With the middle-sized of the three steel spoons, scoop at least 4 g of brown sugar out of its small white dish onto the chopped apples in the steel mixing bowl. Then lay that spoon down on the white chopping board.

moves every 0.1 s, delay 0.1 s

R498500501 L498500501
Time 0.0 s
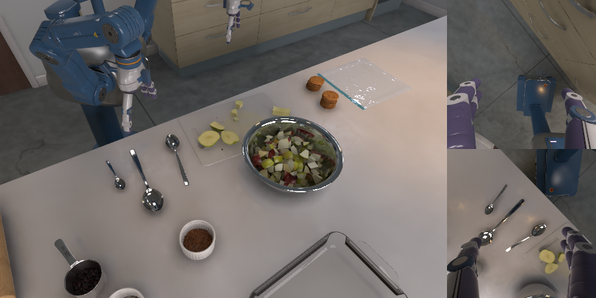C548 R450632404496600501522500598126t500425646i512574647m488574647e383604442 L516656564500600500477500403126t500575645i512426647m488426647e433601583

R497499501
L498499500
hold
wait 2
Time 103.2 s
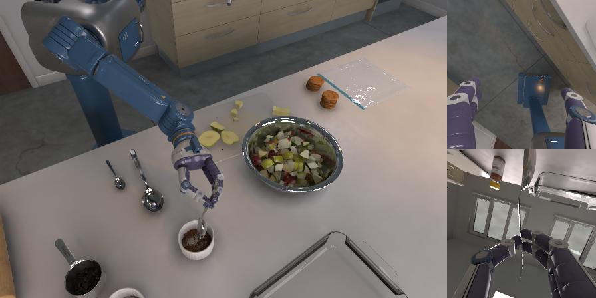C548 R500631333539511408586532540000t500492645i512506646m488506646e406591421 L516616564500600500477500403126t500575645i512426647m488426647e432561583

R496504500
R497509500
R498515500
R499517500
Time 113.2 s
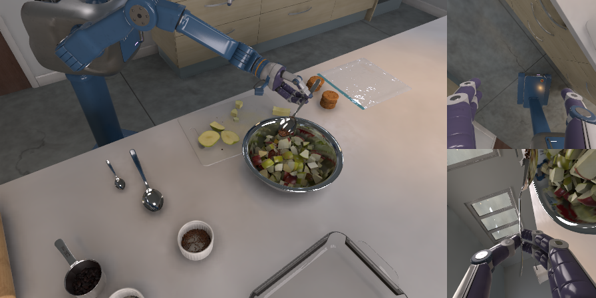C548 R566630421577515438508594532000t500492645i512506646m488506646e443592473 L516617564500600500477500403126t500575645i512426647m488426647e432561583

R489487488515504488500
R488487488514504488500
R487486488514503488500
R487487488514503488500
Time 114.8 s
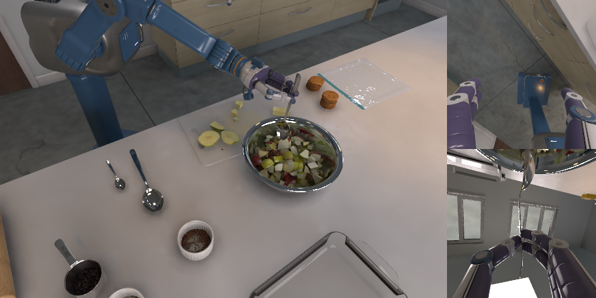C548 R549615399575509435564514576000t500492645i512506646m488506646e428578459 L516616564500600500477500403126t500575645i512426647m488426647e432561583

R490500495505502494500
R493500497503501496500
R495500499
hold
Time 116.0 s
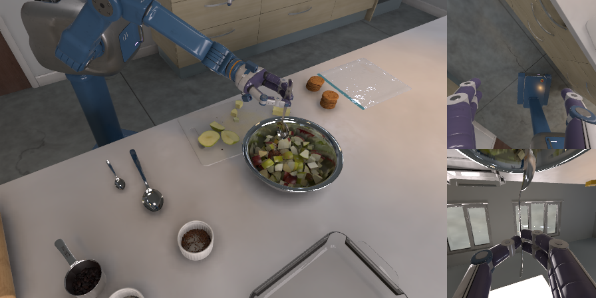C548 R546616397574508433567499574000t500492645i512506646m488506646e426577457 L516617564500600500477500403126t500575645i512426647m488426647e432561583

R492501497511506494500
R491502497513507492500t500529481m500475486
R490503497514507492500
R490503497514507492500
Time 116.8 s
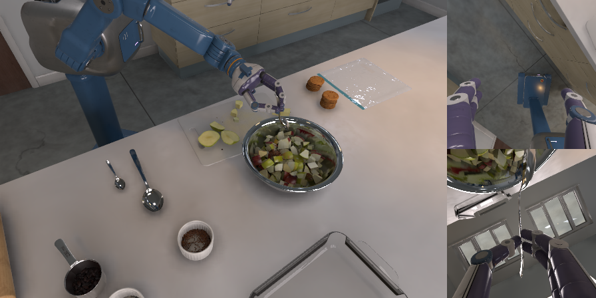C548 R541619395563520425575459552000t500492645i512506646m488506646e426576459 L516617564500600500477500403126t500575645i512426647m488426647e432561583

R491505501514508491500
R491507501514508492500
R491508502514508492500
R492508503514507492500
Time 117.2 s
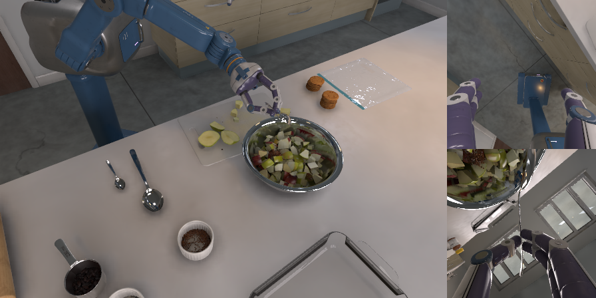C548 R538622395558529424573440533000t500492645i512506646m488506646e426576460 L516616564500600500477500403126t500575645i512426647m488426647e432561583

R492509504514507492500
R492509504514508492500
R492509505514508492500
R492508506514508493500
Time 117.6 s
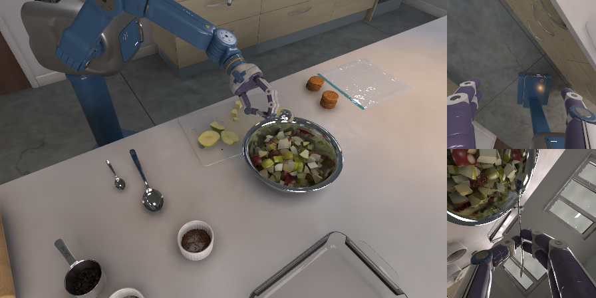C548 R536626396553538424567427511000t500492645i512506646m488506646e426576461 L516616564500600500477500403126t500575645i512426647m488426647e432561583

R493509507514508493500
R493509507514508492500
R493509508514508492500
R494508508514508492500
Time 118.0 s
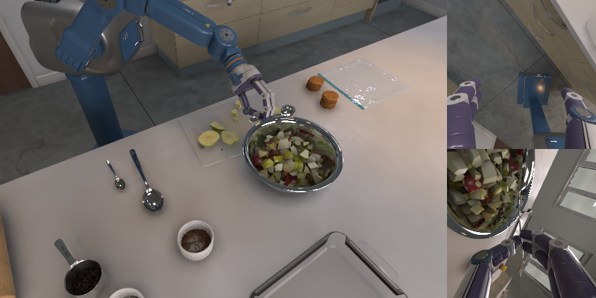C548 R535630399550548427558420487000t500492645i512506646m488506646e426575462 L516617564500600500477500403126t500575645i512426647m488426647e432561583

R495508509514508493500
R495508510514508493500
R495508511514508493500
R495507511514509493500
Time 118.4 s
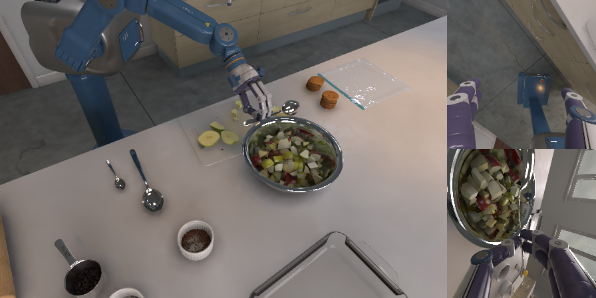C548 R534635403547557433546419464000t500492645i512506646m488506646e427575463 L516617564500600500477500403126t500575645i512426647m488426647e432561583

R496507512514509493500
R496508513514508493500
R497507513514508493500
R497506513513509493500
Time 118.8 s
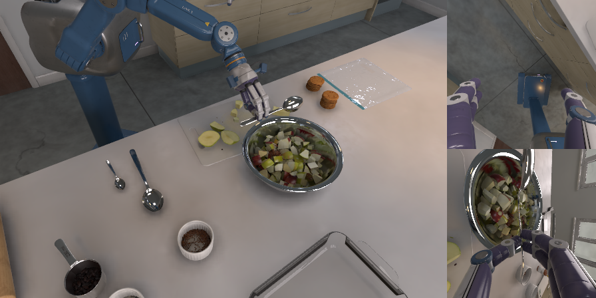C548 R533638409545566440532425442000t500492645i512506646m488506646e427575464 L516617564500600500477500403126t500575645i512426647m488426647e432561583

R498506515514509493500
R498505515514508493500
R499504515514509493500
R499504515514509494500
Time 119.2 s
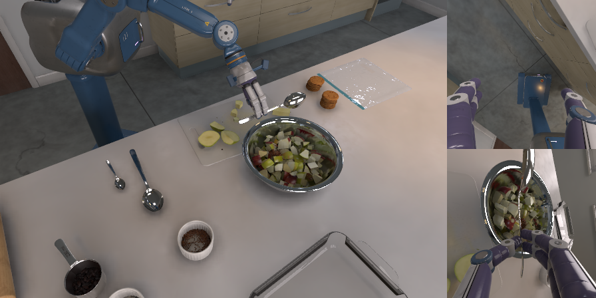C548 R534641415545573448516436425000t500492645i512506646m488506646e427575465 L516617564500600500477500403126t500575645i512426647m488426647e432561583

R499504516514508494500
R500504517515509494500
R500503517514509494500
R500503517514508494500
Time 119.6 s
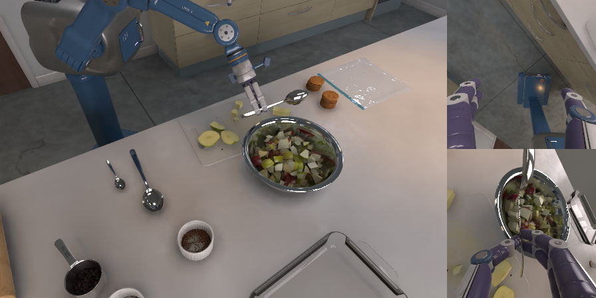C548 R535644422545579458500453412000t500492645i512506646m488506646e427575466 L516616564500600500477500403126t500575645i512426647m488426647e432561583

R500503518514508495500
R500503518515509495500
R499504518515509496500
R499505518514508496500
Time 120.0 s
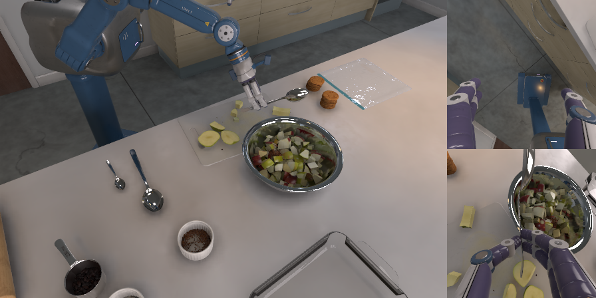C548 R536646430547583470484474405000t500492645i512506646m488506646e428575468 L516617564500600500477500403126t500575645i512426647m488426647e432561583

R499506517513508497500
R499506516512507498500
R499505514511506498500
R498503511509505498500
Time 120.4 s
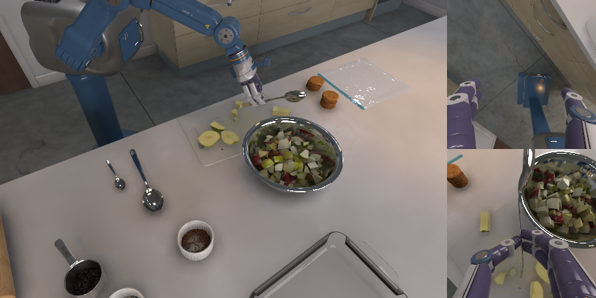C548 R537648437547586479474491404000t500492645i512506646m488506646e428576468 L516616564500600500477500403126t500575645i512426647m488426647e432561583

R498502508506503499500
R498501505503502499500
hold
hold
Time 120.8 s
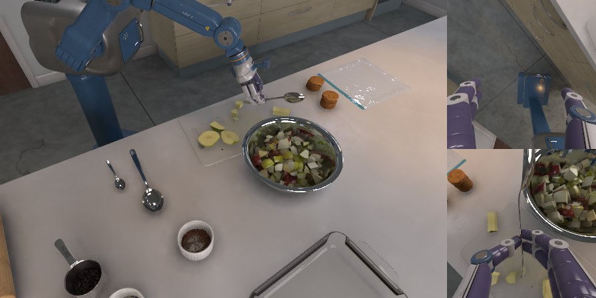C548 R537650441548587484468500405000t500492645i512506646m488506646e429576468 L516616564500600500477500403126t500575645i512426647m488426647e432561583

R497498501
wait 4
R498499501
hold
hold
hold
R498499502501501500500
R498499504503502499500
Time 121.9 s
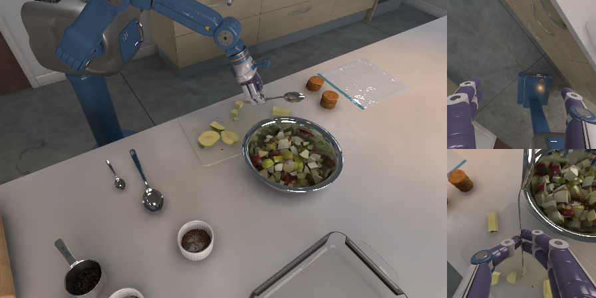C548 R537650441548587484468501405000t500492645i512506646m488506646e429576469 L516617564500600500477500403126t500575645i512426647m488426647e432561583

R499500507505503499500
R499500510508504498500
R499501514510506498500
R500501516512507498500
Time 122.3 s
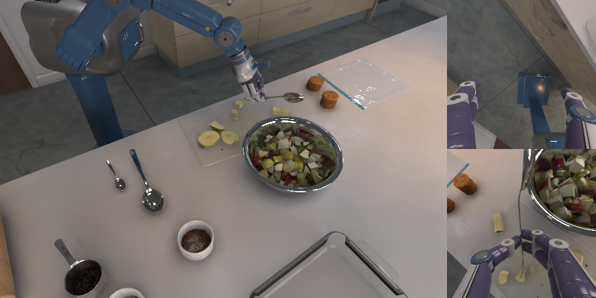C548 R538651444548587490463510408000t500492645i512506646m488506646e429576469 L516617564500600500477500403126t500575645i512426647m488426647e432561583

R501502518513508499500
R501503518513508499500
R500504518514508498500
R499505519514509499500
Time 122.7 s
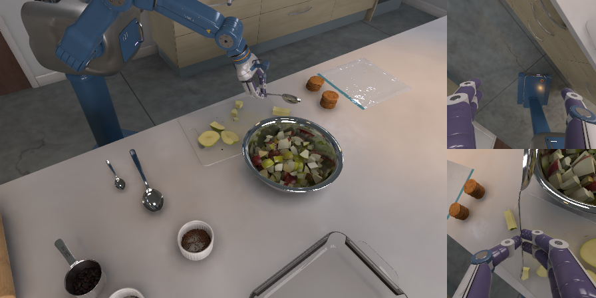C548 R539652451549587499454525415000t500492645i512506646m488506646e430577470 L516617564500600500477500403126t500575645i512426647m488426647e432561583

R498507519514509500500
R497511520515509501500
R496513519514508502500
R496515517513507503500
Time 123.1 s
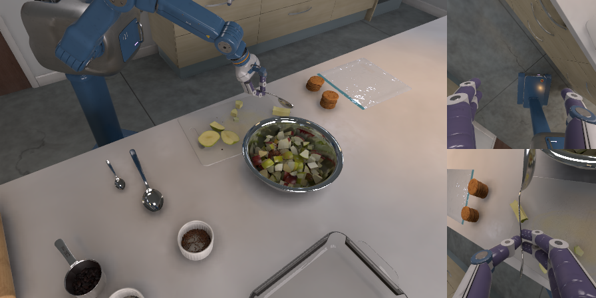C548 R539656460549586512441543432000t500492645i512506646m488506646e431577471 L516616564500600500477500403126t500575645i512426647m488426647e432561583

R497516513511506502500
R497519509508505502500
R499523503
R500525497
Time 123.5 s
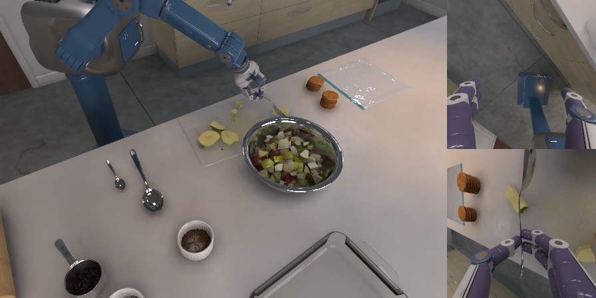C548 R539664465548586520434550443000t500492645i512506646m488506646e433580471 L516616564500600500477500403126t500575645i512426647m488426647e432561583

R500521496500499499500
R499513497
R498505499
hold
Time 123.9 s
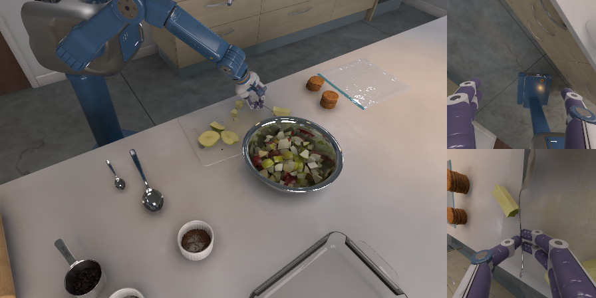C548 R540673463548585520435550443000t500492645i512506646m488506646e437584469 L516617564500600500477500403126t500575645i512426647m488426647e432561583

hold
hold
R497499501
R497501501
R498503501
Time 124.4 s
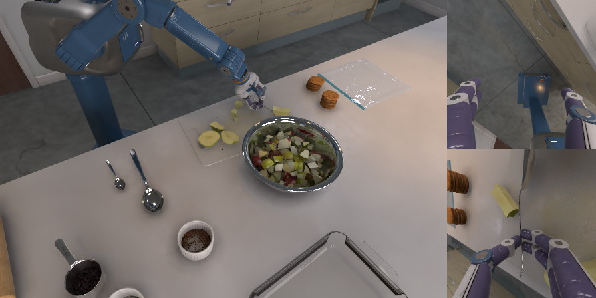C548 R540673464548585520435550443000t500492645i512506646m488506646e437585469 L516616564500600500477500403126t500575645i512426647m488426647e432561583

R498504501
R497503501
R497502501
R498501501
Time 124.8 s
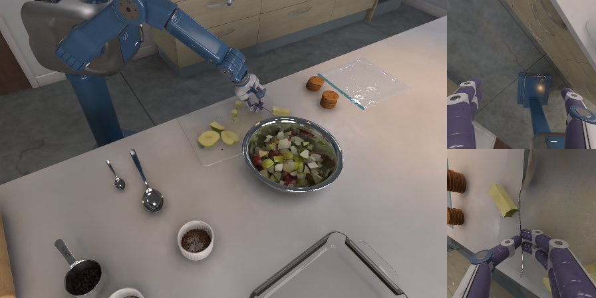C548 R540675464548586520435550443000t500492645i512506646m488506646e437585468 L516617564500600500477500403126t500575645i512426647m488426647e432561583

R498501501
R497501501
R497501501t500529480i500476486m500475485
R497501501
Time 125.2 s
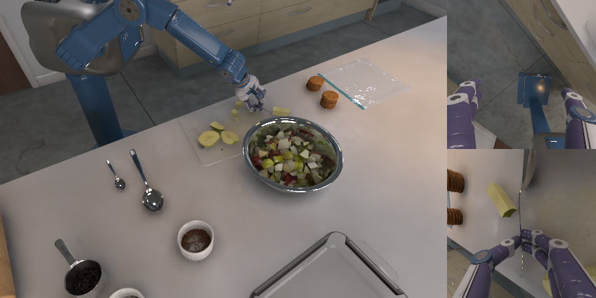C548 R540676464548585520435550443000t500492645i512506646m488506646e438586468 L516617564500600500477500403126t500575645i512426647m488426647e432561583

R497502501
R497502501
R497499501
R498499501500500500500 L498500500
R498499501
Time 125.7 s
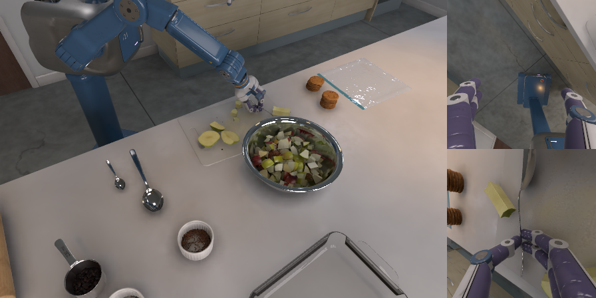C548 R540676464548585520435550443000t500492644i512506646m488506646e438586468 L516616564500600500477500403126t500575645i512426647m488426647e432561583

hold
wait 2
R498498502t500521488i500482491m500482490
R499497503t500507497i500495498m500494498
R499497502t500499500i500501500m500501500
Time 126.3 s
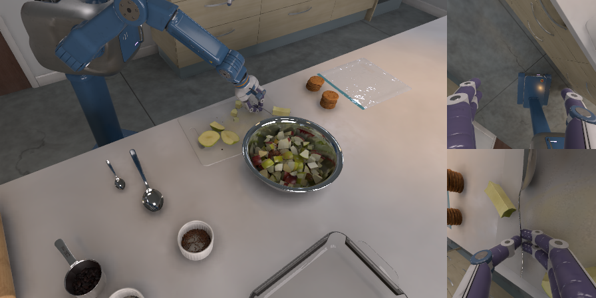C548 R540676464548585520435550443000t500492645i512506646m488506646e438586469 L516617564500600500477500403126t500575645i512426647m488426647e432561583

Rt500497500i500503500m500503500
Rt500495500i500506500m500506500
Rt500492500i500508500m500509500
Rt500493500i500508500m500507500
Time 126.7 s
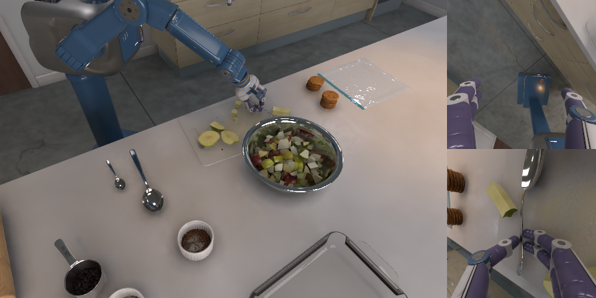C548 R540676464548585520435550443006t500488645i512511647m488510646e438586469 L516617564500600500477500403126t500575645i512426647m488426647e432561583

Rt500497501i500505500m500507501
Ri500501500m500506501
Rm500506501
Rm500507502
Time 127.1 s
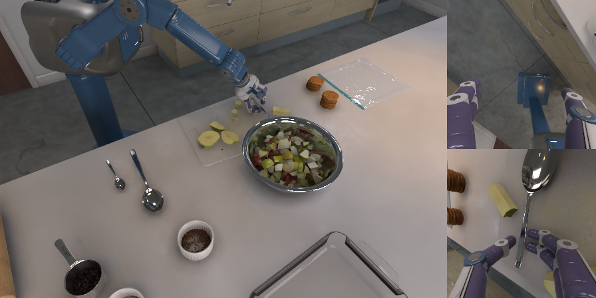C548 R540675464548585520435550443015t500483646i512517646m488513645e438586469 L516617564500600500477500403126t500575645i512426647m488426647e432561583

hold
Rm500507502
Rm500507502
hold
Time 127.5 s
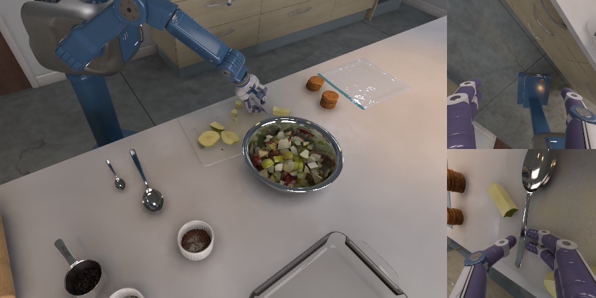C548 R540675464548585520435550443015t500483646i512516646m488514645e438586469 L516617564500600500477500403126t500575645i512426647m488426647e432561583

Rm500508502
Rm500508503
hold
Rm500508503
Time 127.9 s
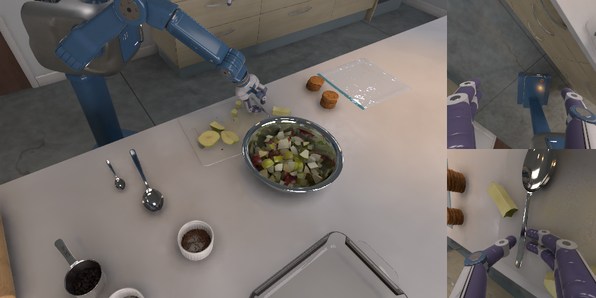C548 R540675464548585520435550443015t500483646i512516646m488515646e438586469 L516617564500600500477500403126t500575645i512426647m488426647e432561583

hold
Rm500508503
Rm500509503
hold
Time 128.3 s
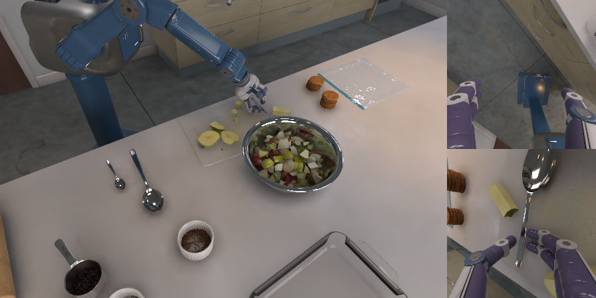C548 R540675464548585520435550443015t500483646i512516646m488515646e438586469 L516617564500600500477500403126t500575645i512426647m488426647e432561583

hold
R497500500
R495498500
R493494499
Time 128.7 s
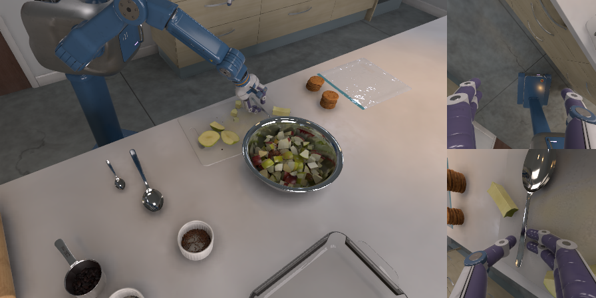C548 R540675464548585520435550443016t500483646i512516646m488516647e438586469 L516617564500600500477500403126t500575645i512426647m488426647e432561583

R491490499m500508502
R490487498m500505501
R492484497m500496498
R493479497497500499500m500493498
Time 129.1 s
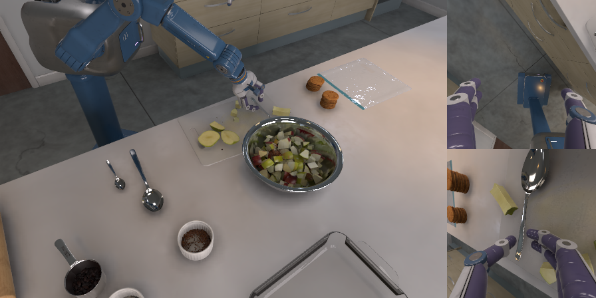C548 R537671463548585520435550443020t500483646i512516646m488524649e435582468 L516617564500600500477500403126t500575645i512426647m488426647e432561583

R494472496494501498500m500493498
R494463496489501497500
R493457496486501496500
R494455496484502496500
